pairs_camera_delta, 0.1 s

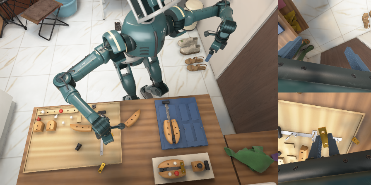R -168 237 863, -3 46 89, 44 80 -40, 17. L 456 -245 1012, -2 46 89, 59 -71 38, 110. Base. Camera 1756, 2 -46 -89

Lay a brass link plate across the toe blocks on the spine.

R: position x=+63 y=-15 z=+9 rotation rx=+0.3 ry=+2.2 rz=+2.8 grip=-17 | L: position x=+0 y=+0 z=+0 | base forward=+0 left=+0 turn_left=+0.0
